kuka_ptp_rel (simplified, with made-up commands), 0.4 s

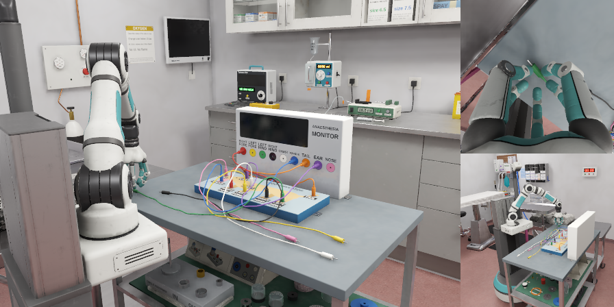R joints -59 30 97 1 52 140, 344 483 39, 0 1 -100, 16 -99 -1, 34, tips 0 -25 147, 24 -8 146, 15 20 147, -15 20 147, -24 -8 146. Torso joints 602. Base. Camera -259 -909 537, 59 77 -26, 79 -61 -2

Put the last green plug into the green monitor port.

PTP_REL {A1 -0.10, A2 2.36, A3 -0.61, A4 -0.16, A5 -1.76, A6 0.54}
GRIP(24.1)
SET_thumb({thumb_x 0.0, thumb_y 5.2, thumb_z 0.4})
SET_index({index_x -3.9, index_y 1.0, index_z 0.0})
SET_middle({middle_x -3.5, middle_y -5.5, middle_z -0.1})
SET_ring({ring_x 2.8, ring_y -3.5, ring_z 0.7})
SET_little({little_x 3.2, little_y 0.6, little_z 0.0})
